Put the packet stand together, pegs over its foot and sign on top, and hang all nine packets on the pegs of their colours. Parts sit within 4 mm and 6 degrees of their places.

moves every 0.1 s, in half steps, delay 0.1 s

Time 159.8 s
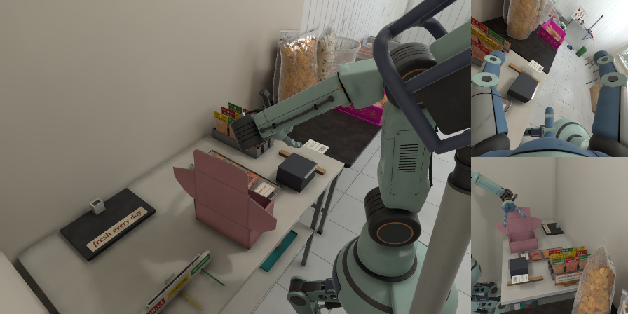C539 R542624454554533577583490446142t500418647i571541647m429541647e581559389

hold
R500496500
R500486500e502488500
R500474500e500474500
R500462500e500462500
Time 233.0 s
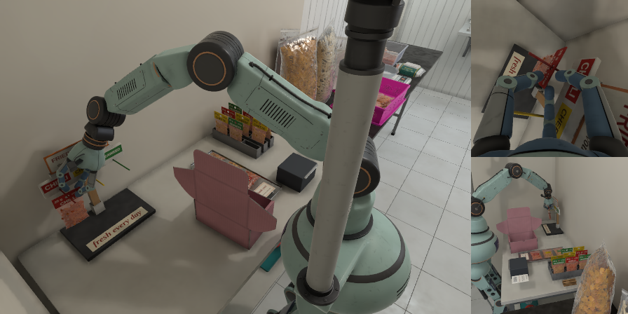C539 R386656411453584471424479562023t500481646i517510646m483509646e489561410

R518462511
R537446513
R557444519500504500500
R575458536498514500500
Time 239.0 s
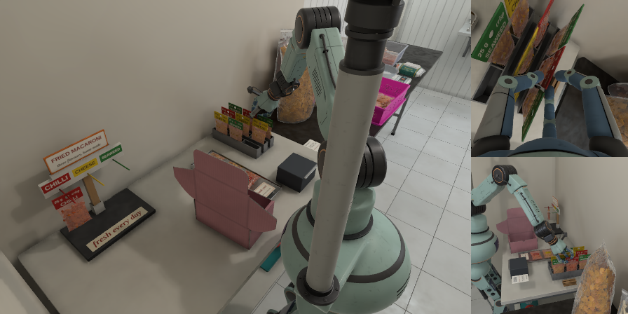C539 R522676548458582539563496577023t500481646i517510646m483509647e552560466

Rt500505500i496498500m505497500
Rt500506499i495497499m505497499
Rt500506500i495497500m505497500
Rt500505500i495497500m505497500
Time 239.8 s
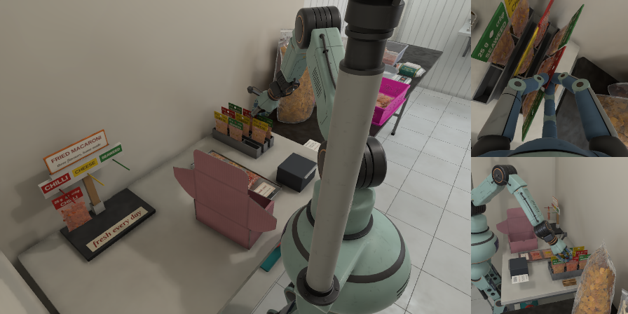C539 R522675548458582539563496577003t500490647i508505648m492505648e552560466

Rt500510496i492495495m511493494
Rt500511495i490493493m512492492
R500488500
R500464500m510492493
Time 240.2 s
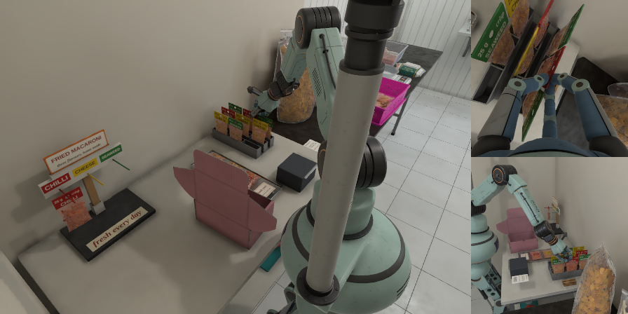C539 R522676548458582539563496577000t500491647i507505646m494504647e552560466

R500438500t500509495
R500416498
R500402498
R500396500
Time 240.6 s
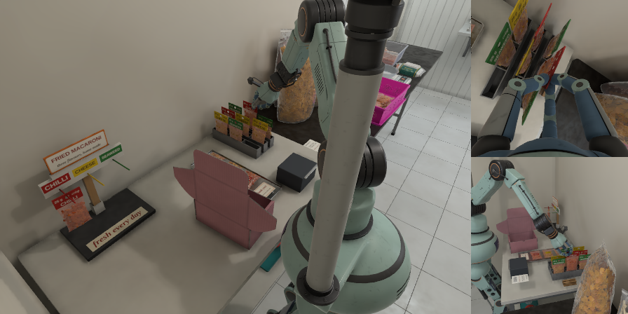C539 R522663548458582539563496577000t500491647i507505646m494504647e553553460

R500396498
R496398493500496500500
R480416471500488500500
R458450443502478500500i491493494m509491493
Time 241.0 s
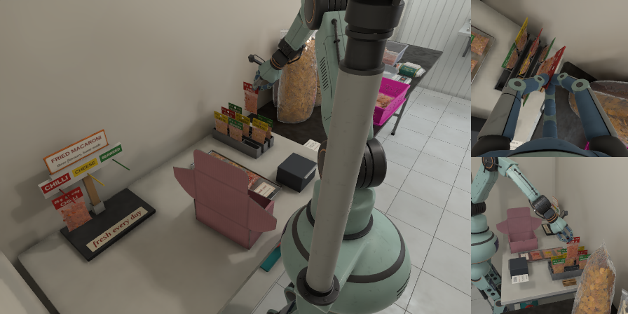C539 R521640547457582539562496578000t500491647i507504646m494504647e554542450

R442480424504472497500
R434492417504468497500
R434494417504466497500
R434496417504466497500
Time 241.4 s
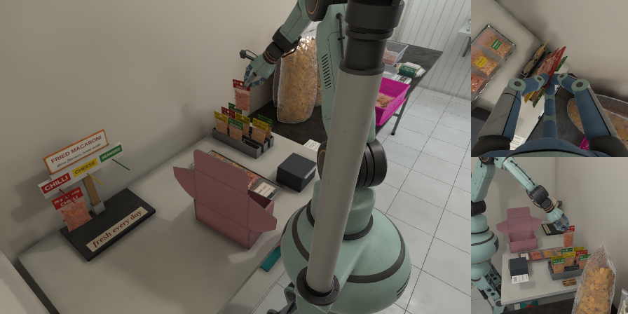C539 R510633532452581532546493588000t500491647i507504646m494504646e551535440

R432496418502466500500
R433496420502468500500
R432498418504468497500
R435500419504468497500
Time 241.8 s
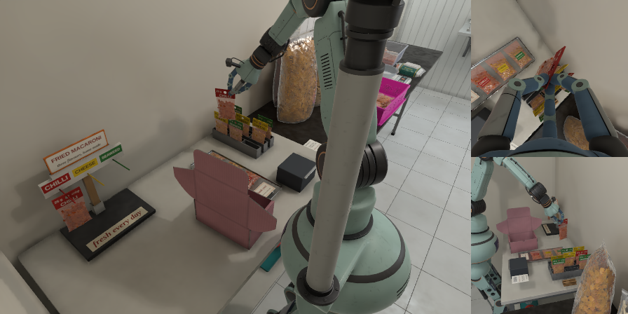C539 R495632514446582521522489597000t500491647i507504646m494504646e548531432

R437500419502470500500
R436502417502470500500t500510495i492493495m508491494
R436504417502470500500
R438508415502472498500
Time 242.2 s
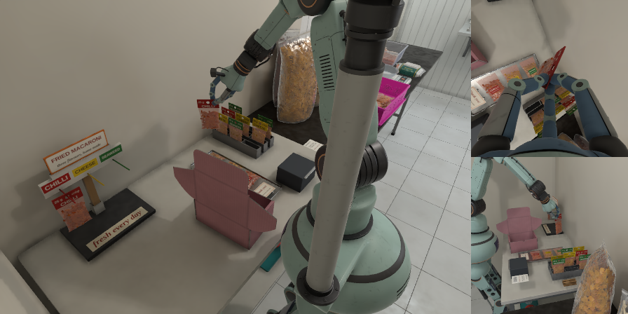C539 R480632495444582511499486599000t500491647i507504646m494504646e544528425

R438508415504472497500
R439508412502474500500
R442512414502474500500
R444514415502476500500
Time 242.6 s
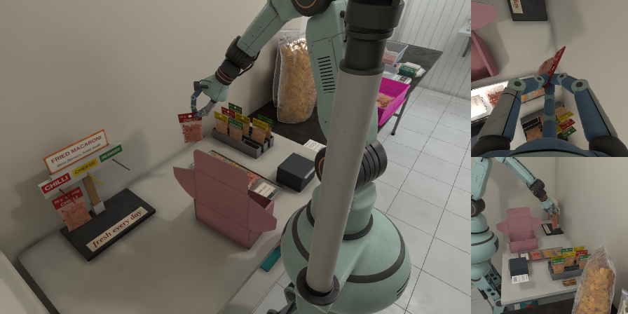C539 R466634476444583501478484596000t500491647i507504646m494504646e540527420

R441514412502476500500
R441516412502476500500
R441518412502478500500
R442518414502480500500
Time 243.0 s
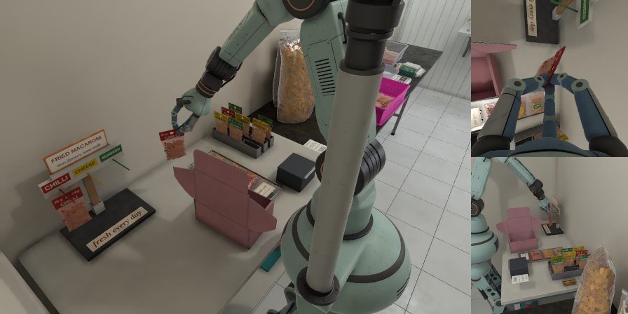C539 R454637457445583493461482590000t500491647i507504646m494504646e535527416

R442518416502480500500
R440520416502480500500
R438522417500480500500
R437520419500480500500
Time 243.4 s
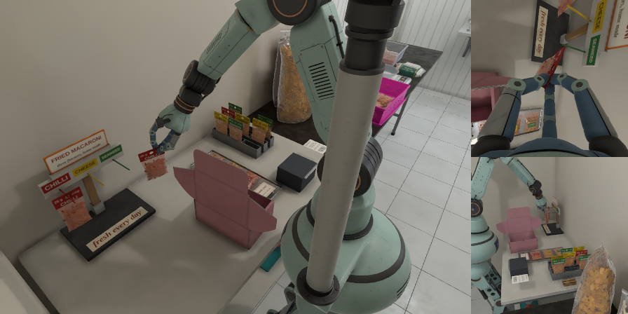C539 R441642437448584486447481583000t500491647i507504646m494504646e527530413

R433520422502482500500
R429522423502482500500
R426522427502484500500i493493495m507490494
R423522432500484500500
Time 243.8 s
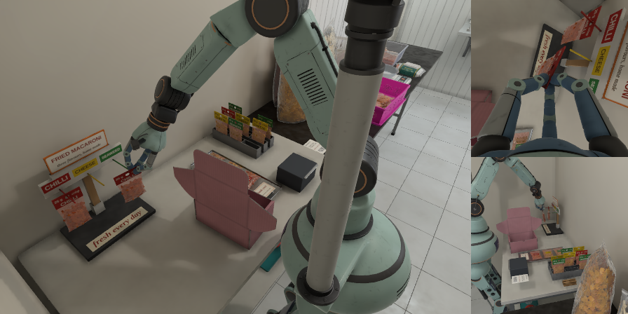C539 R426647420451585480436481574000t500491647i507504646m494504646e516534410

R420522437500484500500
R415522442502484502500
R423518454502488502500
R442512467500492500500
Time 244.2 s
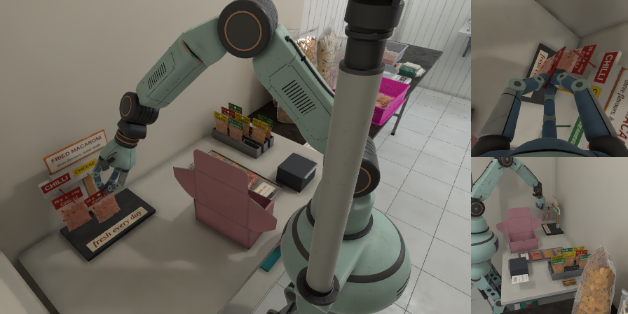C539 R411651407454586476428481567000t500491647i507504646m494503646e503544406

R466506482500494500500
R487502495
R498498498498500502500
R500498500
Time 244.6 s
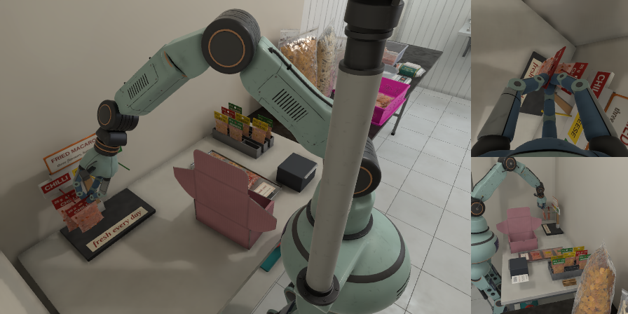C539 R400654401456586474424480562000t500491647i507504646m494503646e497549404

hold
hold
R489506506501496504500
R478510511500492508500
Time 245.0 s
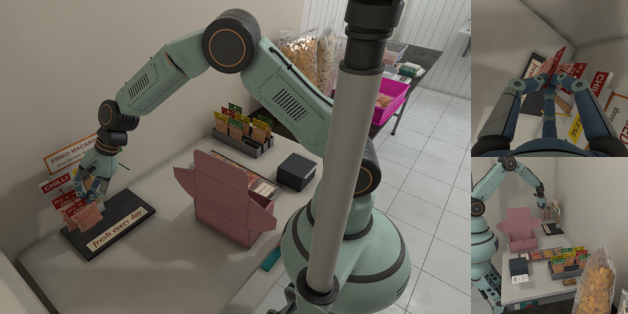C539 R400654401455585474424480562000t500491647i507504646m494503646e497549405

R473508516499492506500
R470504522
R465504528t500511494i494492495m507491495
R463504530
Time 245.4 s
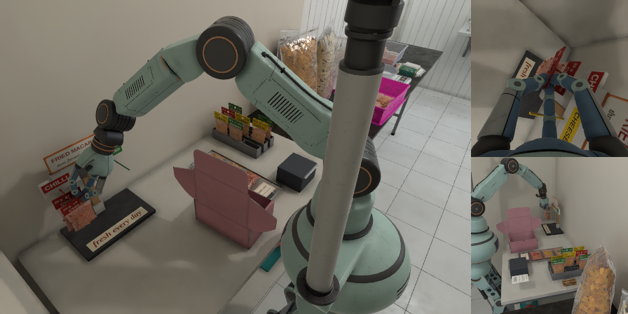C539 R394655404454584471422477559000t500491647i507504646m494503646e493554407

R465506530
R472508524
R486506511
R496502503500500502500
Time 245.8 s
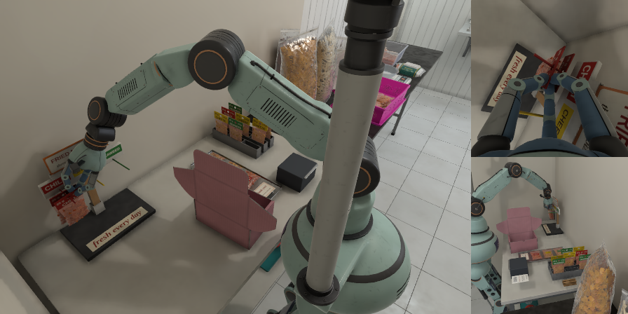C539 R386657410454584471422477559000t500491647i507504646m494503647e489561410

R500500500
hold
hold
Rt500509496i496494497m505493496
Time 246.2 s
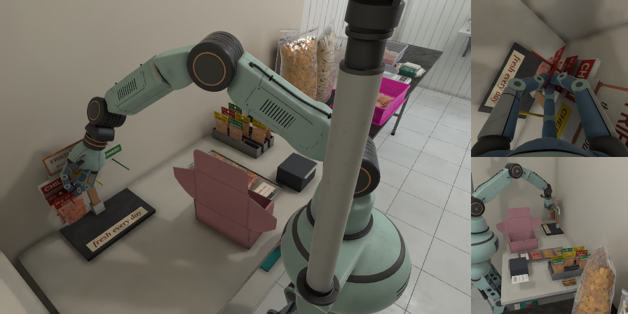C539 R386657411453584471422477559000t500491647i507504646m494503647e489562410

Rt500503499i499498499m502498499
Rt500499500i501501500m499501500
Rt500497500i503502500m497502500
Rt500495500i504502500m495502500
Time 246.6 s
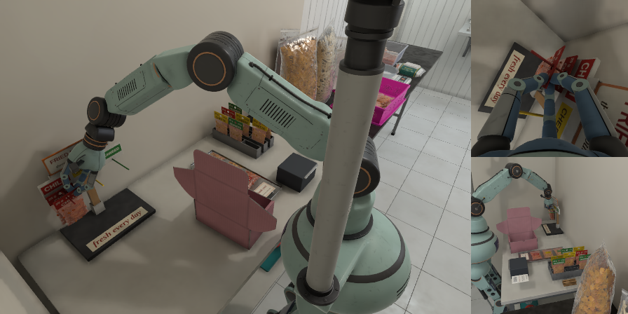C539 R386657411453583471422477559002t500489647i508505647m494504647e489562410

Rt500490499i510505499m489506499
Rt500492499i508504500m491505500
Rt500496499i505503500m494503500
hold
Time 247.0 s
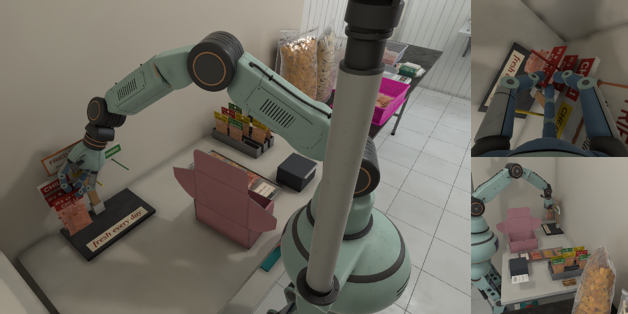C539 R386657411453583471422477559020t500481647i515508646m485509646e489562410

Rt500501500
hold
hold
R502496502
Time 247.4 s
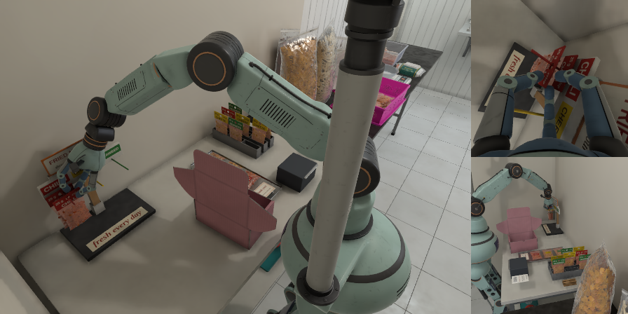C539 R386657411453583471422477559022t500480646i516509646m483509647e489562410

R507480505
R518462511
R538446515500502500500
R557442519498506500500
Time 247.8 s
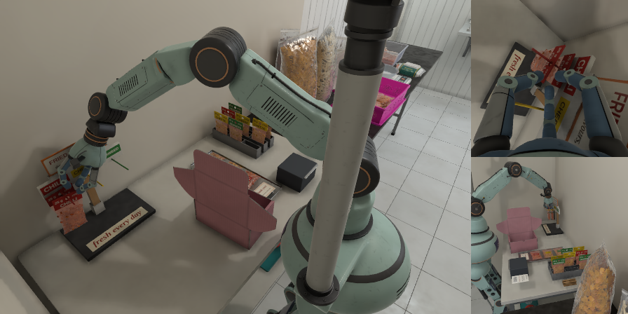C539 R388653412453583471423477559022t500481646i516509646m483509647e491558410

R571458537496516499500
R577480558496526499500
R580494572496530499500
R576500574496530499500
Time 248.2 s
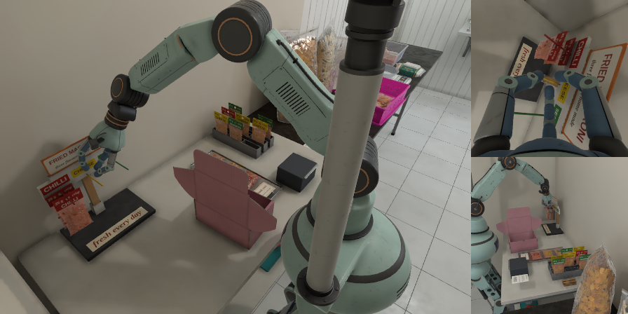C539 R402644420449583475430478568022t500481646i516509646m483509647e504545412

R574506575496530499500
R573508577496530501500
R569510580496528501500
R570512582496528499500
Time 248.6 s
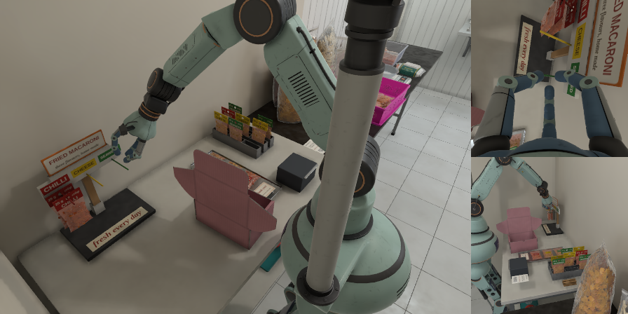C539 R419644437444582485448480583022t500481646i516509646m483509647e514538416

R567514580496528499500
R568514582496528501500
R568514582496528501500
R565514581496528499500
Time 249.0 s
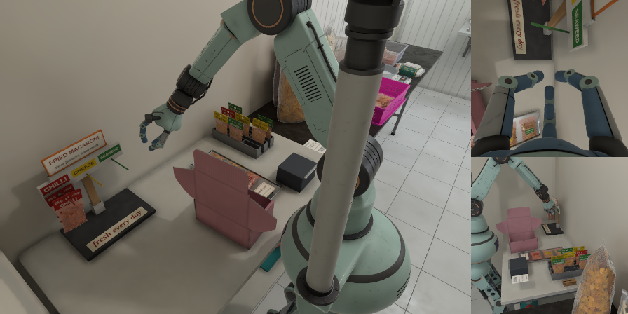C539 R434647455441581494467483593022t500481646i516509646m483509647e521536422

R563516581496528499500
R563516581496528501500
R566516584498528500500
R566516584498528498500
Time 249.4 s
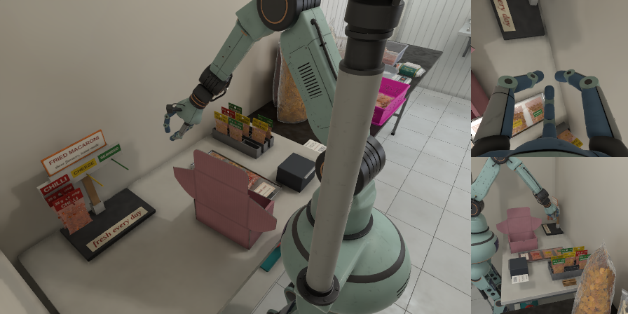C539 R449650473441580504488487598022t500481646i516509646m483509647e526536428

R564516585496528499500
R564514583496528501500
R564514583496530501500
R566514583498530500500
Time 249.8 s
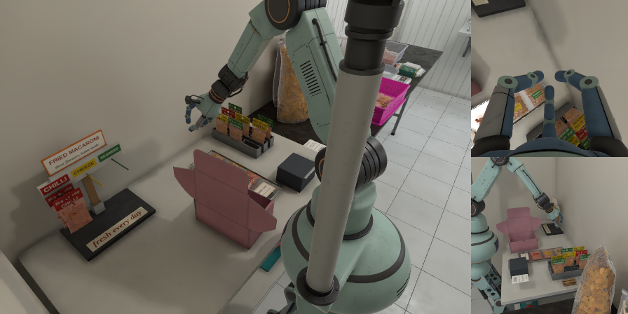C539 R463653492442581513509490599022t500481646i516509646m483509647e531538435

R564514583498528500500
R564514585496528501500
R566514583496528501500
R566514583498528500500
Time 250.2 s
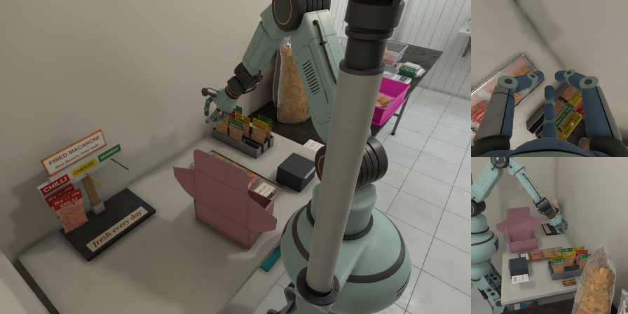C539 R478657511446581523530493595022t500481646i516509646m483509647e536542443

R566512584498528500500
R566512584498528498500
R563512581498528498500
R561512577498526500500
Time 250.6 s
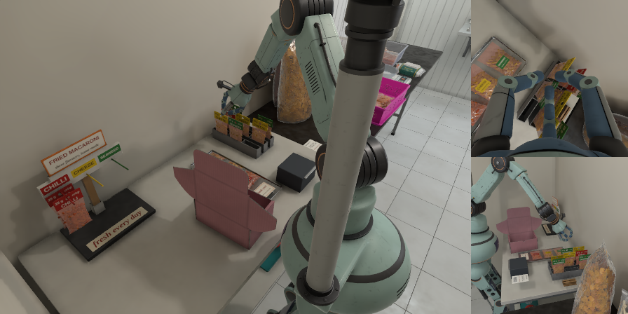C539 R492660530451581532549496587022t500481646i516509646m483509647e540547451

R550510563498520500500
R533506544498516500500
R517502521
hold
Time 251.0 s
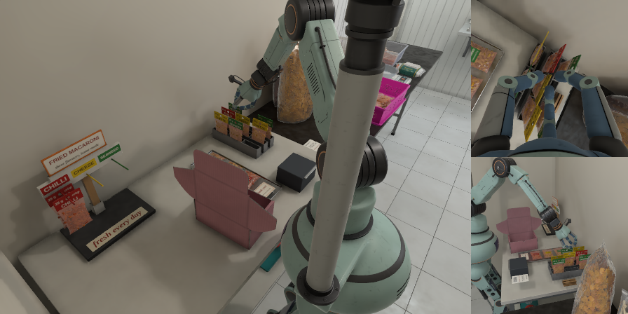C539 R503662544457582537562498578022t500481646i516509646m483509647e544552457

hold
hold
hold
hold
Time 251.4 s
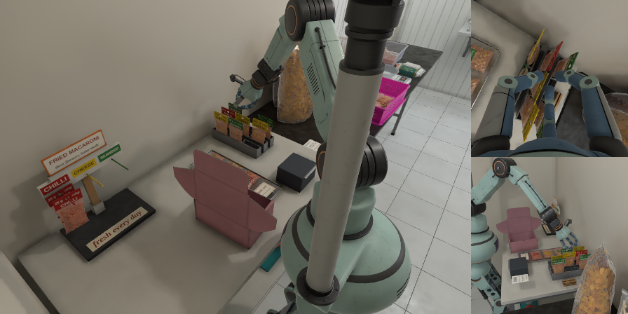C539 R504662544457582538563497577022t500481646i516509646m483509647e544552458

hold
hold
R491516514
R481532528502498500500
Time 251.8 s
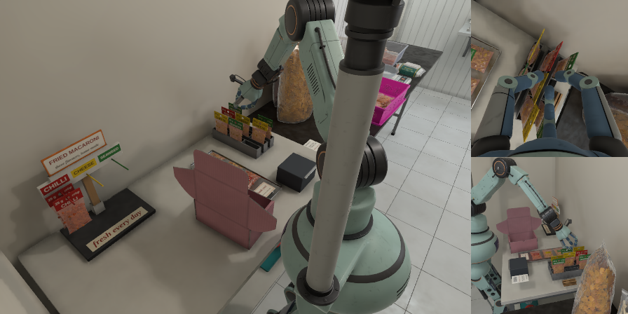C539 R504662544457582538563497577022t500481646i516509646m483509647e544552458

R477544535
R476548533
R482546522
R488536513
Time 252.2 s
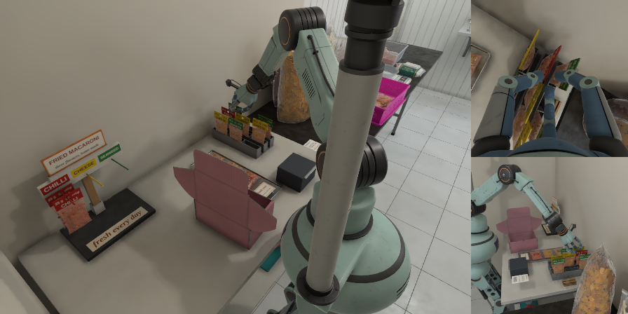C539 R499671551457582538562497578022t500481646i516509646m483509647e541561464

R495520505
hold
hold
Rt500504500i496498500m504498500
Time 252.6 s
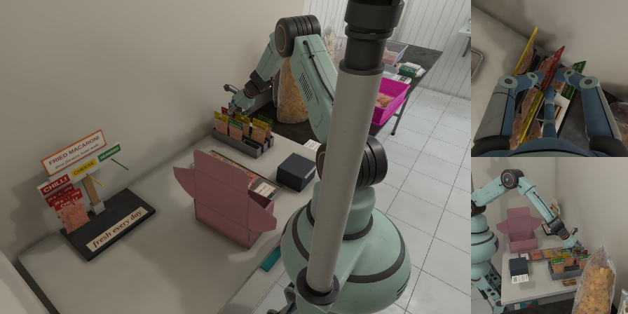C539 R498676553457582538563497578022t500481646i516509646m483509647e540566466

hold
Rt500504500m505498500
Rt500504500i496498500m505497500
R500500500500498500500t500504500i496498500m505497500
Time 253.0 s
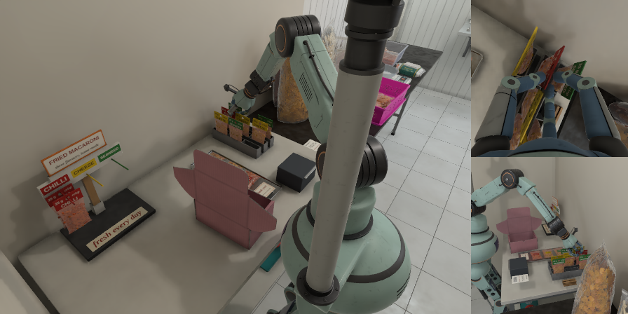C539 R498676553457582538563497578015t500484646i513508646m487508647e540566466

Rt500504500i496498500m505497500
Rt500504500i496497500m505497499
Rt500504500i496497500m505497499
Rt500499500i496497500m501499500
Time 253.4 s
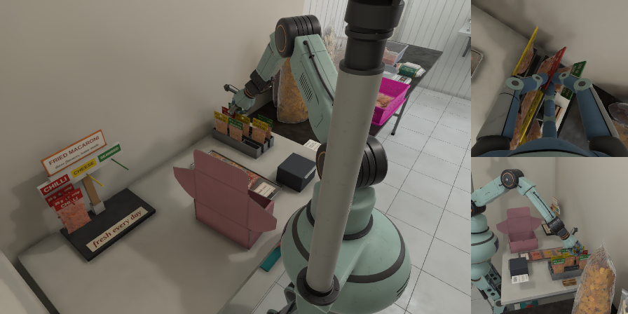C539 R498676553457582538562497579005t500489647i509506647m492505647e540566467

Rt500499500i495497500
Rt500504498i496497497m504497497
Rt500509497i493495495m509495495
R500496500t500511495i490494492m513493492
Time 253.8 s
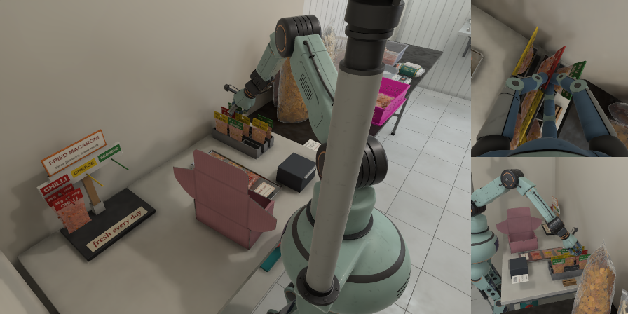C539 R498676553457582538562497579002t500489647i506504647m493504647e540566467

R500476500m512493493
R500450500
R500424500
R500406500
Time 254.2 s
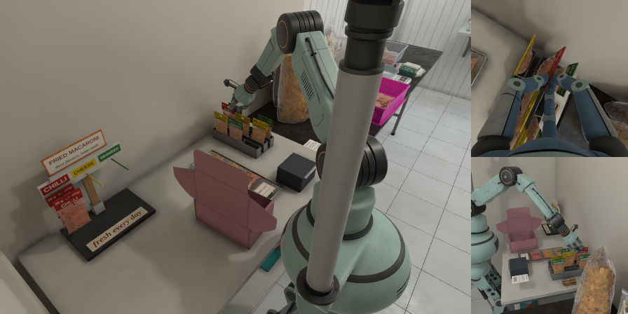C539 R498668553456582538562497579000t500490646i506504646m494504646e541563465

R500394500
R500394498
R496394491500498500500
R489408478500492500500
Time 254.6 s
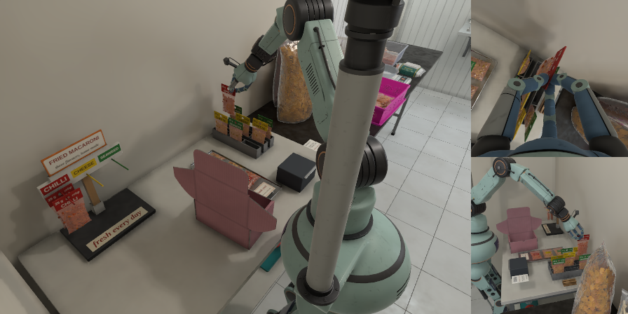C539 R498645552457582538562496579000t500490646i506504646m494504646e543551457

R475442448500480498500
R461482418502470498500
R450498404502464498500
R450498406502464498500
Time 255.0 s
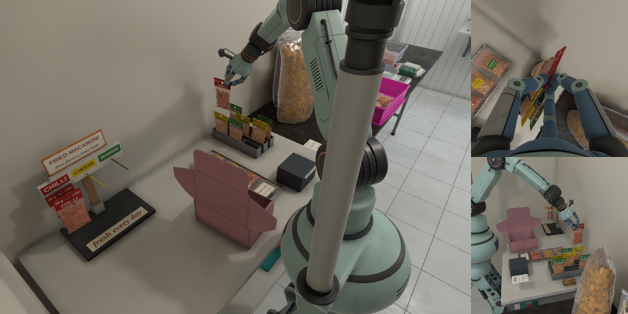C539 R491635539452582531548495588000t500490646i506504646m494504646e543542447

R449498408502466498500
R447496409500466498500
R446494407500464498500
R449494408502466498500
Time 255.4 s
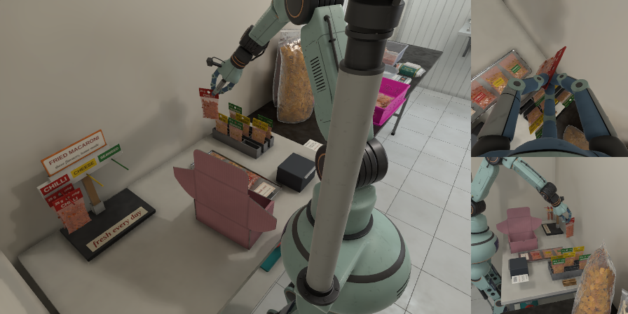C539 R479634518447583519523493597000t500490646i506504646m494504646e541537439

R448494406502468498500
R448494404500468498500
R450494404500468498500
R452498404502468498500
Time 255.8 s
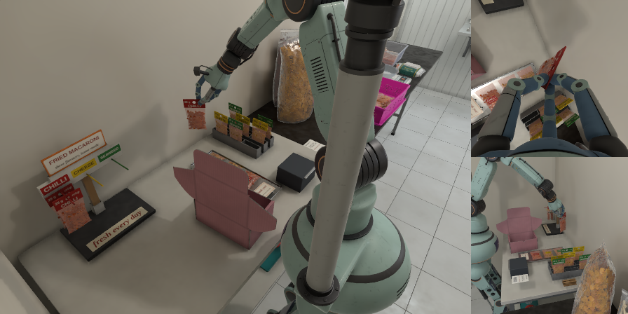C539 R468633496445583506498491600000t500490646i506504646m494504646e538533431

R454500405502470498500
R454500403500472498500
R454502403500472498500
R456506403500472498500
